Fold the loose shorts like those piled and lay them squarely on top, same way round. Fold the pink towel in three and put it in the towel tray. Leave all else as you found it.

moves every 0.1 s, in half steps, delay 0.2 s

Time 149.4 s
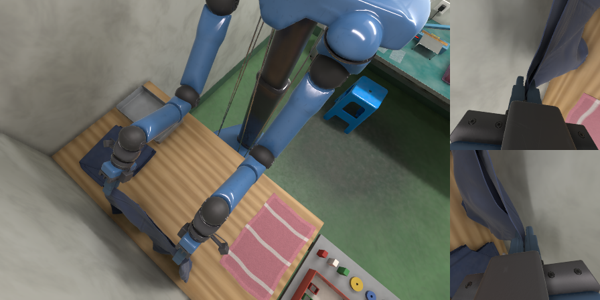C569 R417695284453569444456427448006e478691380 L479695232454569444544573553007e551694318

R542560551506500498500 L542560551505500496500
R543560550506500498500 L542562551506500495500
R543560550505500496500 L543560550507500496500
R543560552506500495500 L545560551506500498500
R543558552506500495500 L543560552505500496500
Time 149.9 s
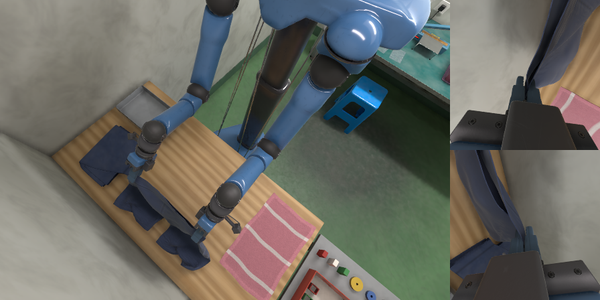C569 R428710297455572447454431445006e487704394 L490710245456572446546569555007e562706332

R543558552505500496500 L543560552506500495500
R543560552505500496500 L543560552506500495500
R543560552505500496500 L542558551505500496500
R543558552506500495500 L542558551505500496500
R542556551506500495500 L543558550505500496500
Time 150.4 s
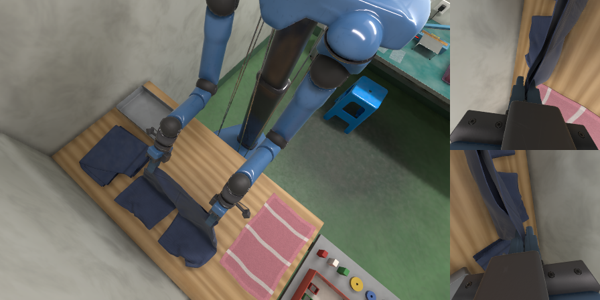C569 R441729313459577451451436441006e496711410 L503729261459577451549564559007e575713347

R543556550506500495500 L543556550505500496500
R543556550505498496500 L542556551506500495500
R541554549505500496500 L541554549506500495500
R539554548505500496500 L539554548505500496500
R538554546505500496500 L539554548505500496500
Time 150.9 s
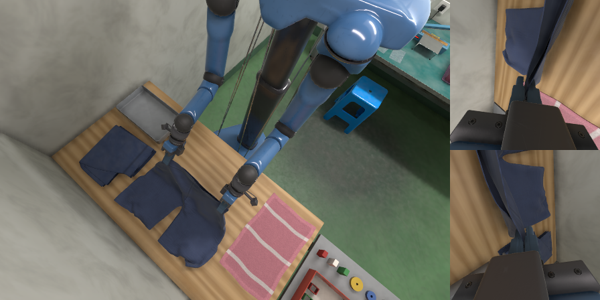C569 R452743325462581455448441438006e504715426 L514743273462580454552560561007e587716361

R539554548505500496500 L540554545505500496500
R540552545505500496500 L540552545505500496500
R538552546505500496500 L538552546
R538552546505500496500 L537552545503500497500
R537552545505500496500 L537552545505500496500
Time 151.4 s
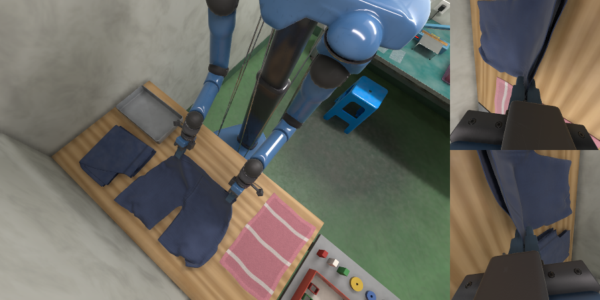C569 R464760340465584458446445436006e509715440 L526760288465584458554554564007e597715374

R537550545505498496500 L538550544505500496500
R537546542505498496500 L537548542505500496500
R537546542505500496500 L535546543505500496500
R535544543505500496500 L535544543505500496500
R535540543505500496500 L536540541506500498500
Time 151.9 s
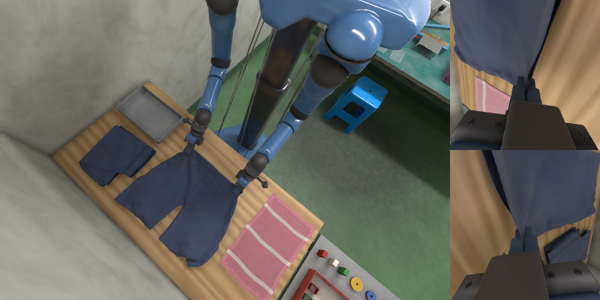C569 R474774352468586461445450434006e512714452 L536774300468586461556550566007e605712384

R534538542505500496500 L536538541506500498500
R534536542505500496500 L534536542503500497500
R534534539 L533534540502500496500
R532530536503500497500 L530530537503500497500
R526526533505500496500 L528524532503500497500
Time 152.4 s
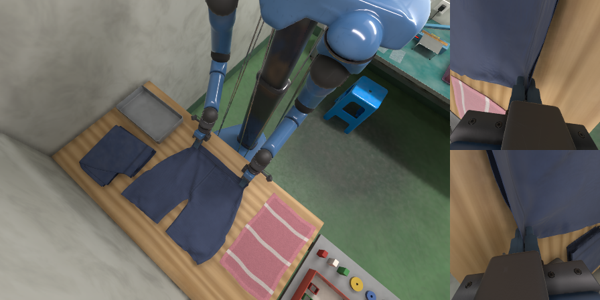C569 R483785363471589465443454432006e511712461 L545785311470589465557546568007e611709391

R522520526 L522520526503500497500
R517514520 L517516520
R510510515502500499500 L512510514502500499500
R508506509 L508506509
R505502503502500499500
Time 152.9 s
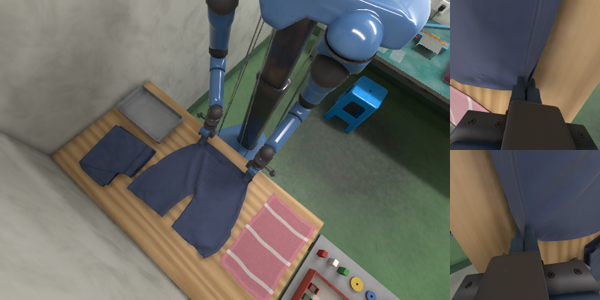C569 R490792371472590467442457431006e508710466 L552792319472590467558543569007e614706395

hold
hold
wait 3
R499500498
hold
hold
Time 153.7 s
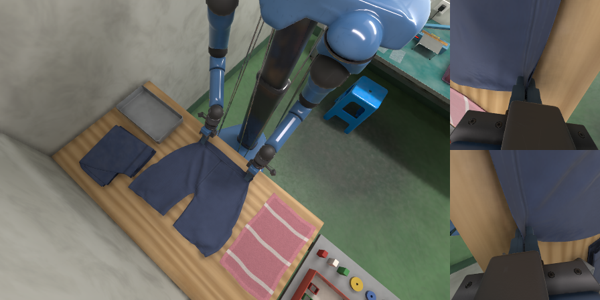C569 R491792373473591468442458431006e508710466 L553793320473590467558543569007e615706396

hold
R501498502500500500510 L501500502500500500504
R501498502500500500516 L501498502500500500515
R501498502 L501496502
R503494503500500500521 L503494503500500500514
R505490506 L502492506
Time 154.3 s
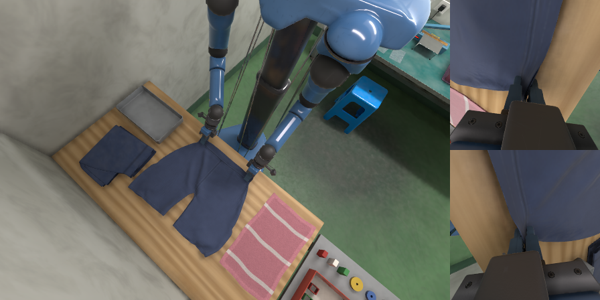C569 R491792372473591468442458431016e508710466 L553792321473590467558543569022e615706396

R507488508500500500508 L505488509500500500508
R506484510 L509484511
R509478513500500500506 L511478512500500500506
R512466514 L511466512
R509454511500500500506 L511454512500500500506
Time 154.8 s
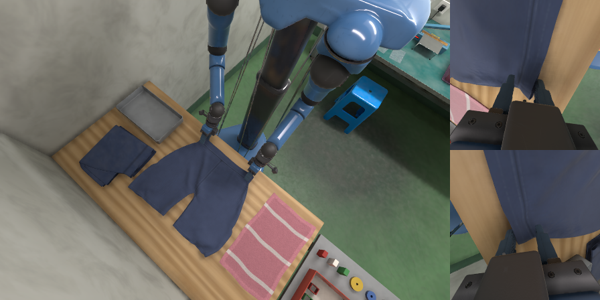C569 R493789375473591468442458431044e507709468 L555789323473590467558543569043e617704398

R508448509 L508446509
R507448508 L507446508503498500500
R503452503495510497500 L502456506504492502500
R499462498492520494500 L500468503506486500500
R497478497495516497500 L500482500504488502500
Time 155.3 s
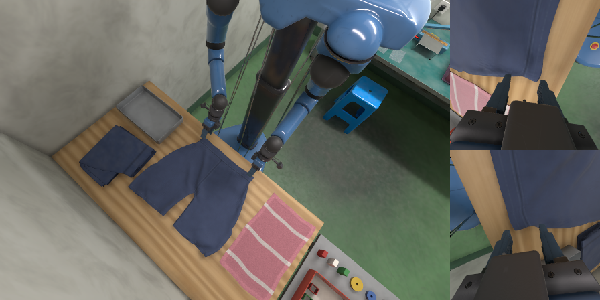C569 R495776377473591467441457432050e504707474 L557776325473591468557542570050e621700404

L499494498
hold
hold
hold
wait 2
L499502498
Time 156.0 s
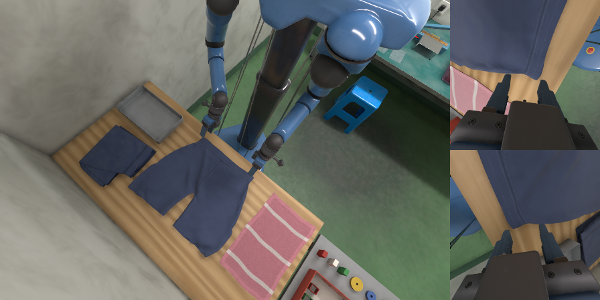C569 R495772377472590467434456439050e503706475 L557773326474591468552541575050e622699403

hold
L499500498
hold
hold
R497484497495512497500 L500486503503492500500
R495466494491522492503 L497472505507484502503
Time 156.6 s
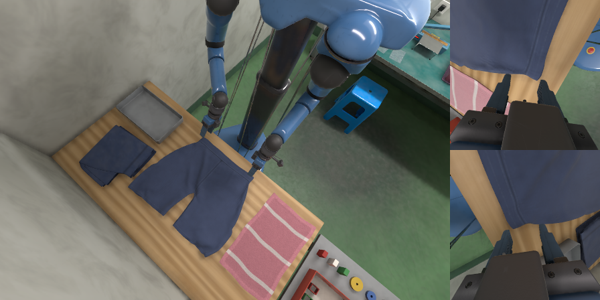C569 R495772377472590467434456439050e503706475 L557773325474591468552541575050e622700403

R491462492489526491500 L492468507508480503500
R489462491489528494500 L491470508508480503500
R488462486489528494500 L489472509508480501500
R486464483489526494500 L488472511508480501500
R481464482489526494500 L486472512508480503500
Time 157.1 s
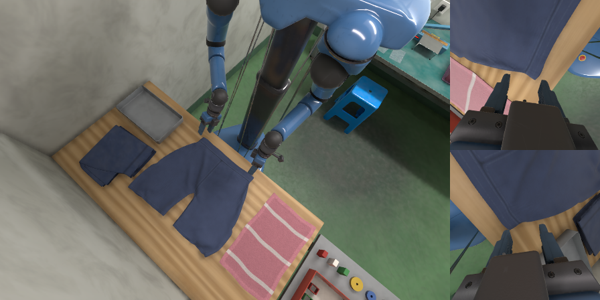C569 R493763375470589465420456458053e504706475 L555766327477592470539537584053e625700400

R479464479488526492500 L483472514508480503500
R477466477488526492500 L482474516507480502500
R476466476489528494500 L480474517507480502500
R473466473489528494500 L478474517508480503500
R472466471489526494503 L476476518508480503503
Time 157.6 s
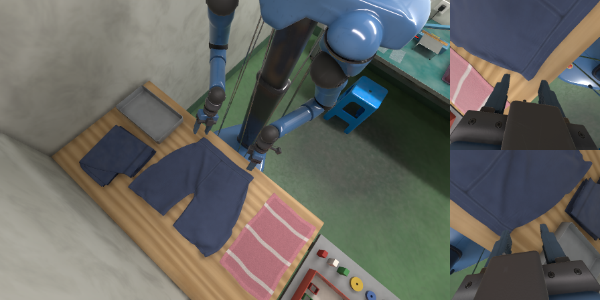C569 R487754369467587463410460484053e508708472 L551759331481594472521532593053e629701391

R470468468489526494500 L473478521508480503500
R467470465489526494500 L470478521508482503500
R464472462489526494500 L469478522510482502500
R461472462489526494500 L469480525510480502500
R460474460489528494500 L466482525507480502500
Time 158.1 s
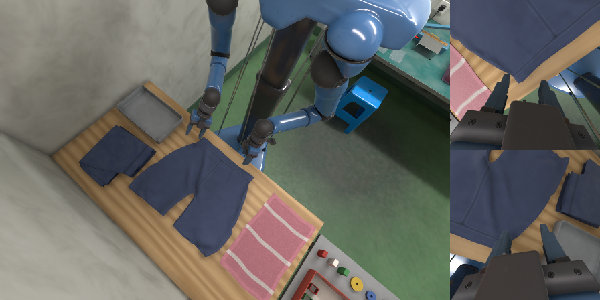C569 R479745361463585463407465512056e511712461 L544752336483596476502525597056e628705380

R459474456489528494500 L463482524507480502500
R456476453489526494500 L461482526508480503500
R452478451488526492500 L461484529508482503500
R450478448488526492500 L458486528508482503503
R448480447489526494503 L457488527510480502500
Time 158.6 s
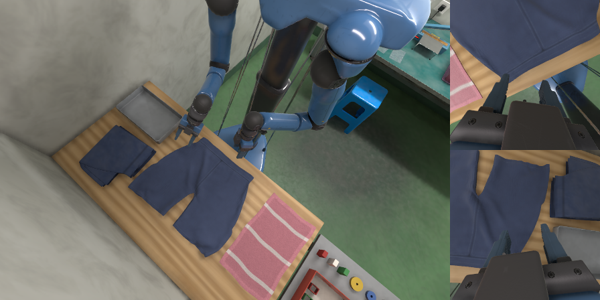C569 R467738349460584464412474539056e510715445 L534747343485597480482517597056e620710370

R446482444489526494500 L456488528510480502500
R443484441489526494500 L453488531508480503500
R442484439489526494500 L450490533507480502500
R439486436489526494500 L450492533507482502500
R436488433488528492500 L447494533508482503500
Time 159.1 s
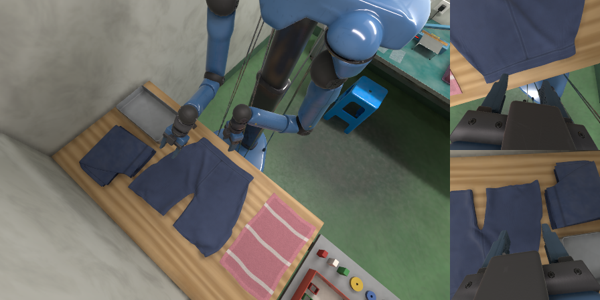C569 R452733333457583466423486562059e504715425 L521744351486598484464509593059e606714365

R434492430488528492500 L444494533508480503500
R431494427489526494500 L442496534508480503500
R434494430489524494500 L445498532508482503500
R460496458493514495500 L466498519507490502500
R488498486 L490498506503496500500
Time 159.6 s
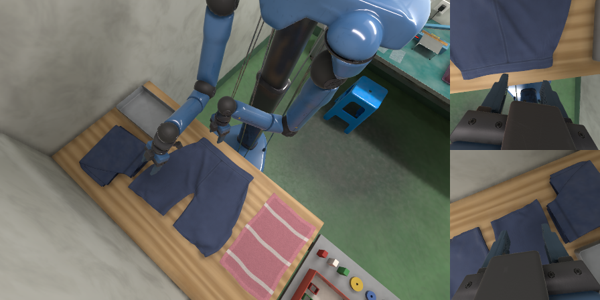C569 R434731314454583469441498581059e493709403 L506742361486598489447502585059e590716364

R503498500498500501500
hold
hold
L500500500
B500503502
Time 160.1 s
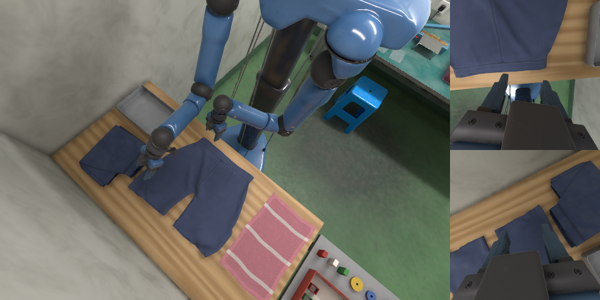C569 R431730311454583469445501583059e490706398 L503742362486598490444500583059e585715364

B500511509
B500523518
B499534527
B498543535
B498549540
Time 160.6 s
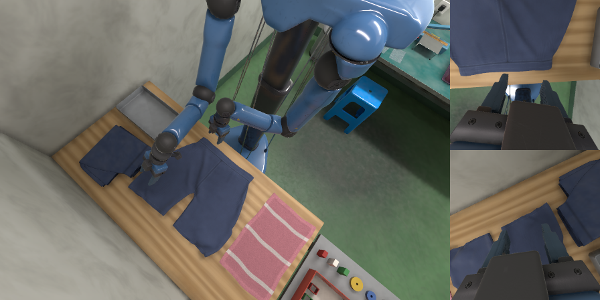C569 R438731302456583466441501581059e494706393 L509742357487598489441501581059e590716362

B498553542
B498553542
B498549541
B498543537
B498536530
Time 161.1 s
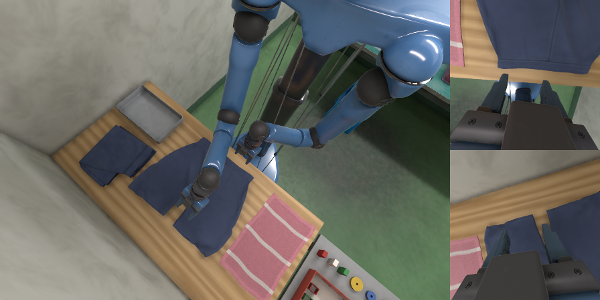C569 R481731267460583460430500571059e520706367 L543742332488598488429500571059e619716350

B499527522
B500515513
hold
hold
hold
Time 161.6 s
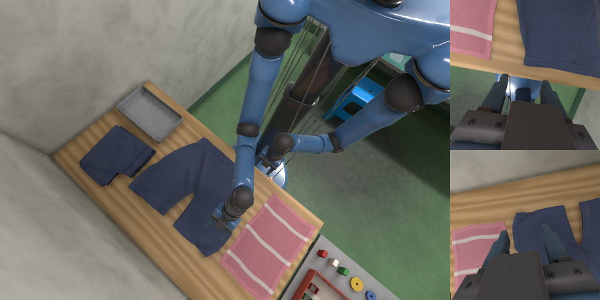C569 R508730251464583457424500564059e539706352 L563742321488598487423500564059e640716346

hold
hold
hold
hold
hold
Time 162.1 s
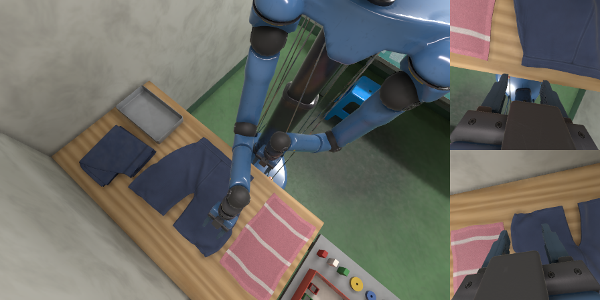C569 R505731252464583457424501565059e538706353 L560742322489598486423501564059e639716346

hold
hold
R498502501 L498502501
R502510499e500510500 L502510499e500510500
R504524500e500526500 L504524500e500526500
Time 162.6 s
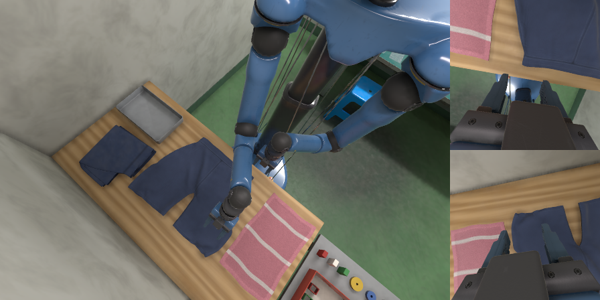C569 R505731252464583457424501565059e539706352 L561742322489598486423500564059e639716346

R503536501e500538500 L502536499e500538500
R500546500e501542502 L500546500e503542501
R497550499e501542502 L498550501e503542501
R498548501e501542502 L498548501e503542501
R500542500e500542500 L500542500e500540500
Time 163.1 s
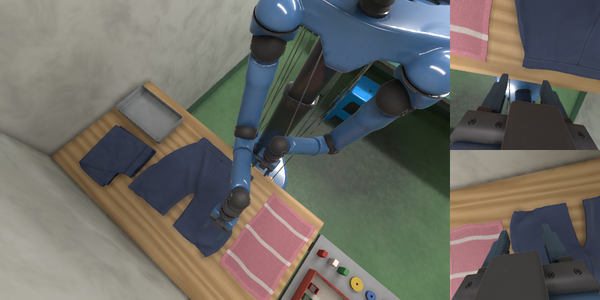C569 R506740252464583457424500565059e539713353 L561752321489598486423500564059e640723346

R500538500e500540500 L500538500e500540500
R502536499e500540500 L500538500e500540500
R500536500e500540500 L500536500e500540500
R500538500e500540500 L500538500e500540500
R500540500e500540500 L500540500e500540500
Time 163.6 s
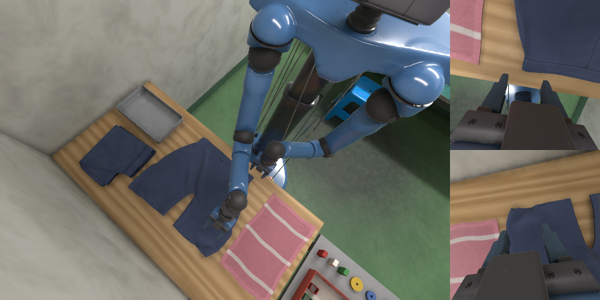C569 R506752252464583457424500565059e539725353 L561764321489598486423500564059e640734346

R500540500e500540500 L500540500e500540500
R501534502e500540500 L501534502e497540499
R501522502e499536498 L501522502e495538498
R500510500e499520498 L500510500e496522500
hold
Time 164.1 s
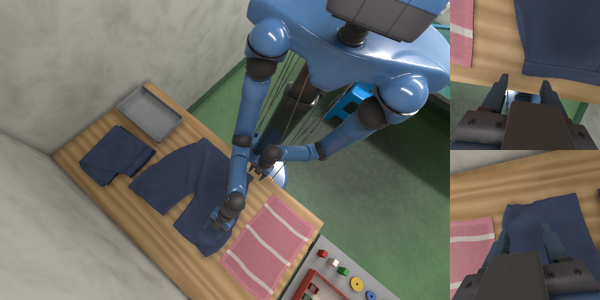C569 R506761252464583457424501565059e539736353 L561773322489598486423500564059e640745346

hold
hold
hold
R503522463 L498506501
R506542429 L497514499
R506548420 L496518495
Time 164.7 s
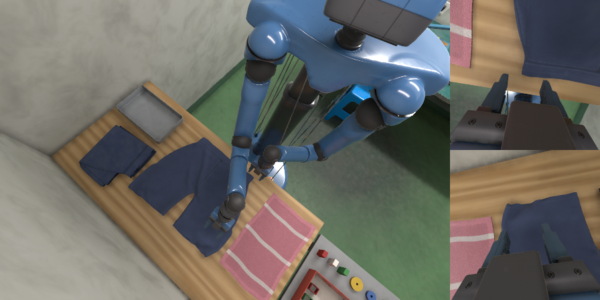C569 R506763252464583457424501565059e539738352 L561774322489598486423500564059e639748346

R505548425 L496520495
R503546435 L495522498
R500542447500498500500 L497522499500500500497
R497540460 L497524499
R494542468 L496526497
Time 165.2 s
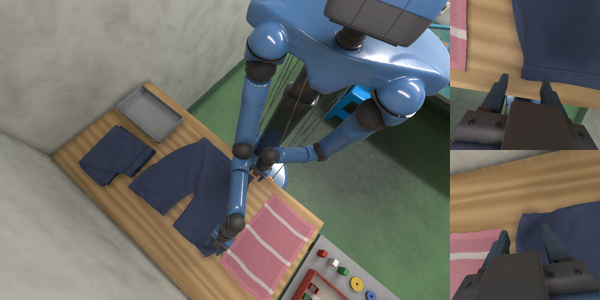C569 R507774234464583457424500565059e538728337 L560779321489598486423500564059e640748346

R489542476 L496532495
R488540484 L496536495
R491538491 L498538496
R495532494 L499534498
R496526497 L500528500
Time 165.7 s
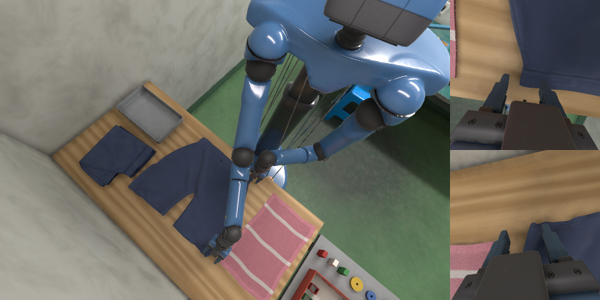C569 R504787224464583457423500564059e536718326 L559788320489598486423500564056e641748346

R499518498 L500520500
R500514500 L500514500
R500508500 L500508500
hold
R501510502 L500508500
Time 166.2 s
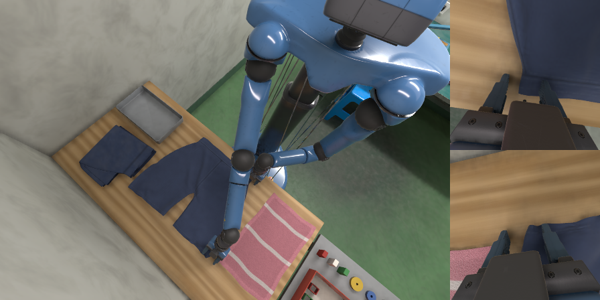C569 R504793223464583457423500564059e535711320 L559794320489598486423500564055e642748346

hold
hold
R498508505501500497493 L499506503499500498494
R494508507501500497486 L497506504499500498487
R493508508 L495508504
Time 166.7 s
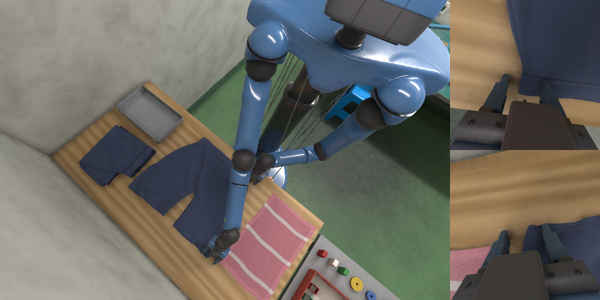C569 R504793223464583457423499564059e535710319 L558794320488598487423500564055e642748346

R491508509500500500479 L494508505499500498480
R493508508 L495506504
R494510507501500497493 L497506504501500497490
R493510508 L497508504501500497490
R493508508502502499490 L497508504499500498494
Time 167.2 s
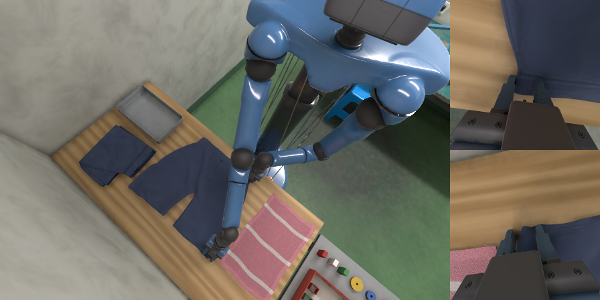C569 R502793224464582457423500564038e534714322 L557794321488598486423500564035e641748346

R493510508502502499490 L495506504
R494510507499500498493 L495506504499500498493
R493508510 L494508505
R493510510502500499494 L495508503499500498495
R493510508 L495508504
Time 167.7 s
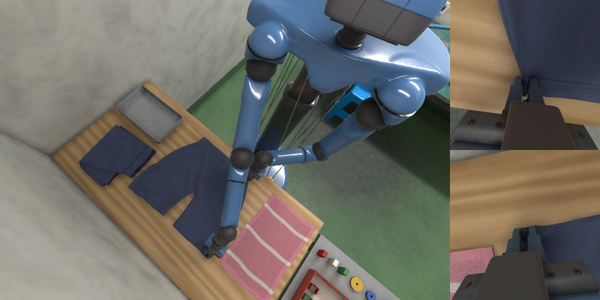C569 R501793225464583457423500564014e534716324 L556794322488598487423500564013e640748346

R493510508 L494508505500500500495
R491510509 L494508505502500499495
R490510511 L494508505
hold
hold
